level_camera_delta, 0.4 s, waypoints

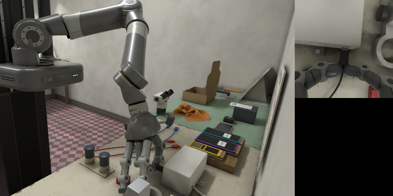R 46 364 498, 32 91 -25, -51 -6 -86, 1, tips 0 -15 156, 30 115 164, 0 9 157, -30 116 164. Camera 1146, 2 28 96, 100 -7 0

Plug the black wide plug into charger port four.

R509497495500503500499t500503500i500488507m500497500r500488508
